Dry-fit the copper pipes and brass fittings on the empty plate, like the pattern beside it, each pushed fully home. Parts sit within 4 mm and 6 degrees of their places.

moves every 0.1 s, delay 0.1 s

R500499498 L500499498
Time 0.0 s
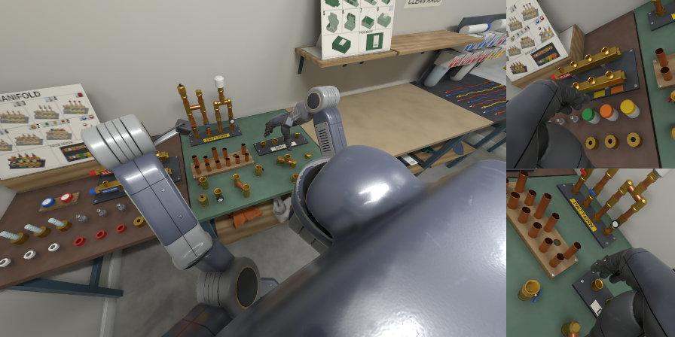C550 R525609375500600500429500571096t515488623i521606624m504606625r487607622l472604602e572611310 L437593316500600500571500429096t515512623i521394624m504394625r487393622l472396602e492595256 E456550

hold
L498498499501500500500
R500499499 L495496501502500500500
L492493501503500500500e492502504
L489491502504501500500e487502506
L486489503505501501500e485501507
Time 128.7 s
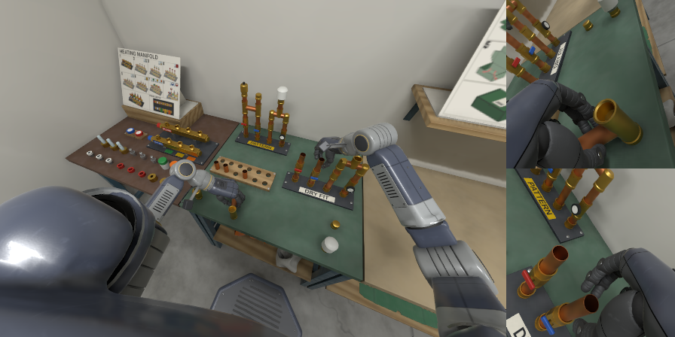C551 R566618355500600501484499599031t515524624i524570625m507570625r490540564l479539558e603598265 L483651326517598500402517502017t515469623i524437625m507436625r490459560l479460554e415620263 E522551

R500481497r500500502 L507480502500496500500t502483495i498508498m499508497r500499497l500499498
R502479495500499500500r500500501 L515472504500493500500
R505483488500496500500 L525462508500489500500
R509490478500493500500 L533456512501485500500e500493533
R514497467499490500500 L540455514501482500500i499509497r499499499l500499499
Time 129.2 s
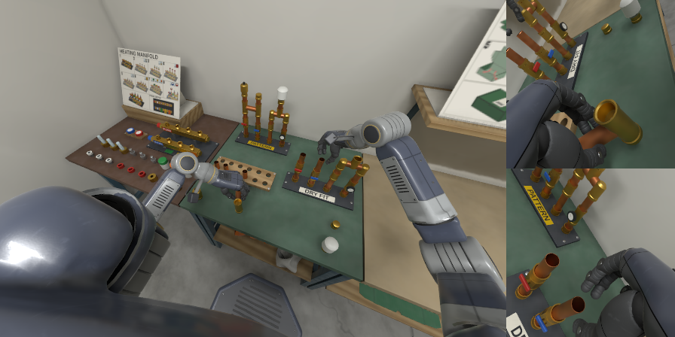C551 R567609351500600502480498598032t515524624i524570625m507570625r490540566l478539559e607596263 L491636330517599502402517488017t515469624i523437625m506437625r490459557l478459551e415618274 E522551

R517503458499487500500 L544457515500480500500
R520510452499485500500 L545458516500478500500
R521518451499485500500e508521454 L546458517500478500500
R517524456499486500500 L549461518501477499500
R513526465500489500500 L551466519501476499500
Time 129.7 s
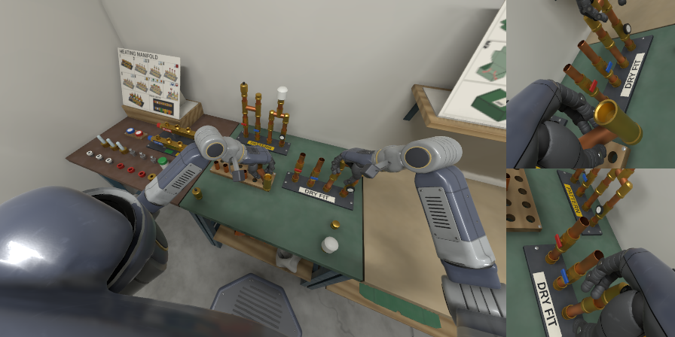C551 R577615328500600501456499590032t515524624i524570625m506570625r490540566l478539559e611606242 L515613340514599508414516452017t515469624i524437625m506437625r490458556l478458551e426607306 E522551

R509520477500493500500 L552473520501475499500
R505512486499496500500 L552481521501474500500
R502505493499498500500 L551489521500475500500e561473528
L548495519501476500500e558476518
L540498516501480500500e550482509
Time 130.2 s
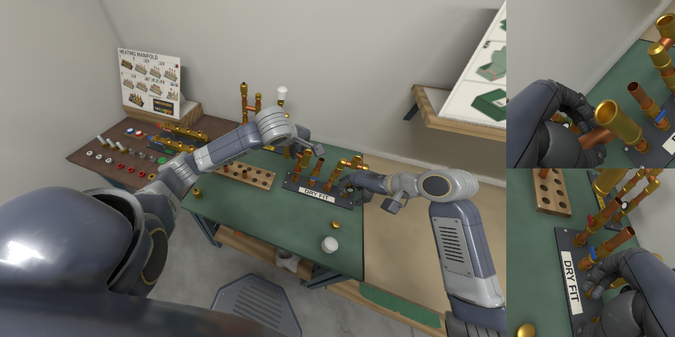C551 R581623319500600500447500585032t515524624i524570625m507570625r490540566l478539559e608611234 L544602352509599514445517418017t515469624i524437625m506437625r490458556l478458551e458592326 E522551

L530500512501484500500e539487503
L518500509501489500500
L509499505501494500500
L503499502
hold
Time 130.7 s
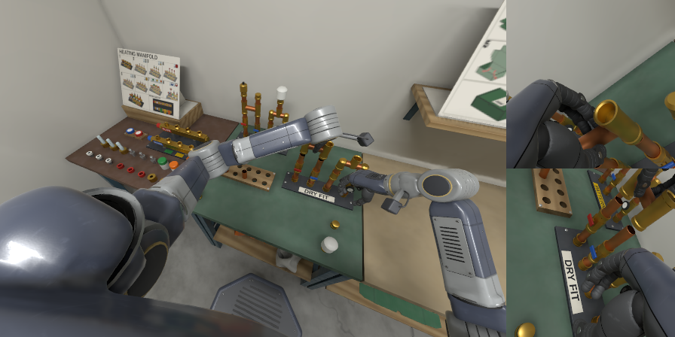C551 R581622319500600500447500585032t515524624i524570625m506570625r490540566l478539559e608611234 L557602357506598516464517408017t515469624i524437625m506437625r490458556l478458551e472587327 E522551

L498499500
hold
hold
hold
R498499499 L498500499
L497500500
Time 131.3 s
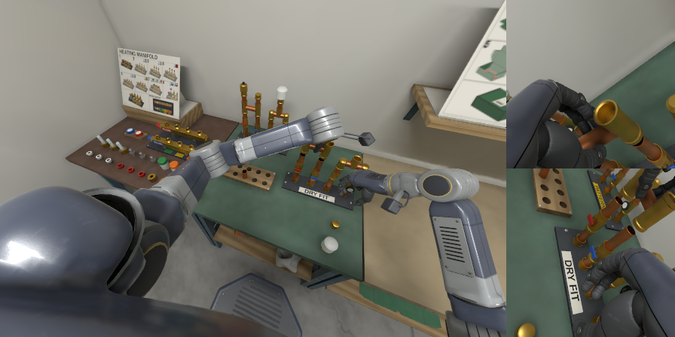C551 R581622319500600500447500585032t515524624i524570625m507570625r490540566l478539559e608611234 L557602358506598516464518408017t515469624i524437625m506437625r490458556l478458551e471587327 E522551

R498500500
Lt501482494i499508497r500499500
hold
hold
L499500499
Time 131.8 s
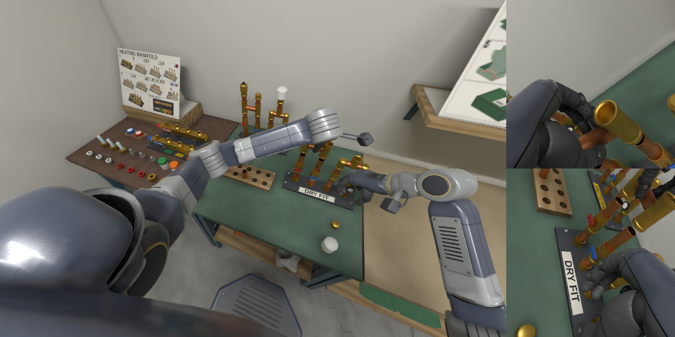C551 R581622319500600500447500585032t515524624i524570625m506570625r490540566l478539559e608611234 L557602358506598516464518408017t515469624i524437625m506437625r490457556l478458551e471588327 E522551

L499501499499500500500
L499502500498500500500
R499499499 L499503500498501500500
L499503500
L499503500499501500500
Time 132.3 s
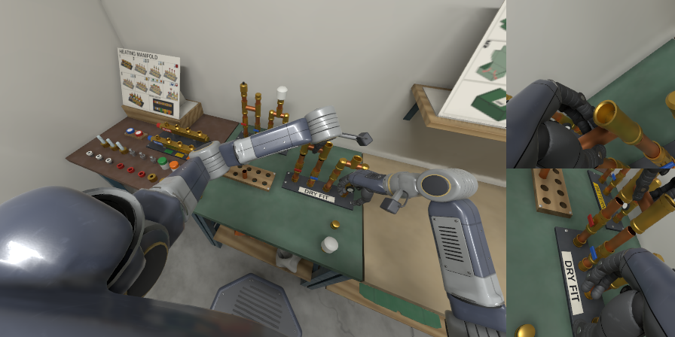C551 R581622319500600500447500585032t515524624i524570625m506570625r490540566l478539559e608611234 L557604358506599514463515408017t515469624i524437625m506437625r490457556l478458551e471588326 E522551

L498503500
L498503499
L499504499
L499504499
L499504499
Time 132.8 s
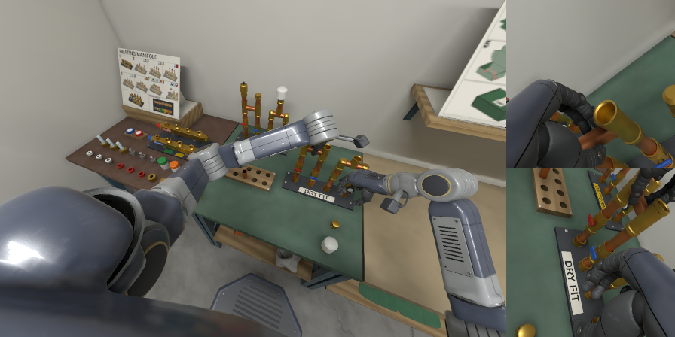C551 R581622319500600500447500585032t515524624i524570625m506570625r490540566l478539559e608611234 L557606358506599513463514408017t515469624i524437625m506437625r490457556l478458551e470590326 E522551

L499504499
L499505499
L499505499
L499504499
L499504499
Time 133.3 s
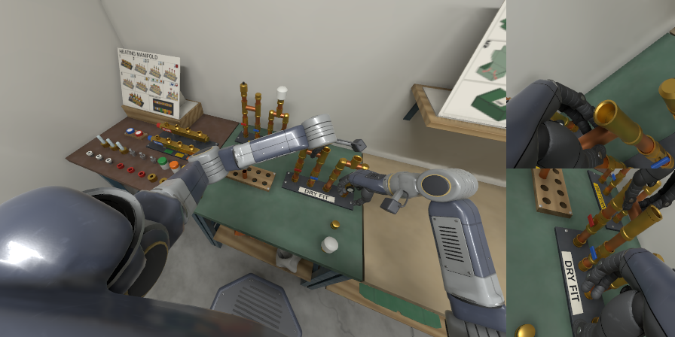C551 R581622319500600500447500585032t515524624i524570625m506570625r490540566l478539559e608611234 L557610358506599513463514408017t515469624i524437625m506437625r490457556l478458551e470592325 E522551

L499503499
hold
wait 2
Lt501490497i499504499m500504499
Lt500499500i500501500m500501500
L499500499t500501500i500499500m500499500
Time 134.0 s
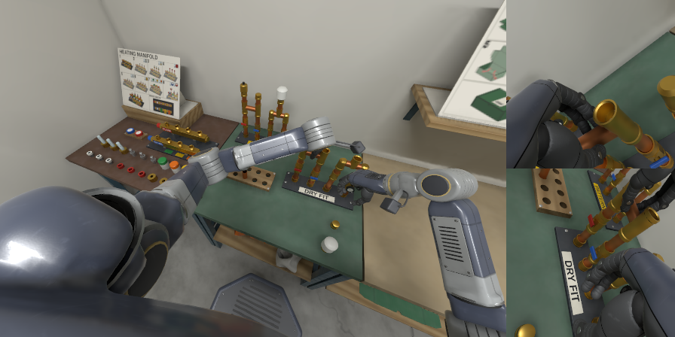C551 R581622319500600500447500585032t515524624i524570625m506570625r490540566l478539559e608611234 L557611358506599513463515408018t515469624i524436625m506436625r490457556l478458551e470592325 E522551

L499499499t500503500i500497500m500497500
L499496499t500503500i500496500m500496500
L499491499t500503500i500496500m500496500
L499484499t500503500i500498500m500497500r500500501l500500501e502489505
L498478499t500503500i500498500m500498500r500502503l500502504
